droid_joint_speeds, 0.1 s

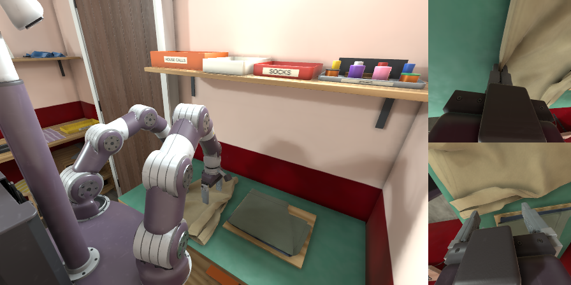R joints -17 21 28 91 -1 39 -71, 444 -75 119, 0 -2 -100, 100 -1 0, 94. L joints -4 41 23 87 20 29 -14, 481 124 22, 0 -16 -99, -1 -99 16, 7. Torso joints 684. Base. Camera -146 -471 717, 75 50 -43, 56 -83 1

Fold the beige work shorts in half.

[-0.16, 0.04, 0.02, -0.02, 0.00, -0.03, 0.16, 0.00, 0.08, -0.02, 0.01, 0.02, 0.00, 0.00, -0.08, 0.94, 0.000, 0.000, 0.000, 0.00]
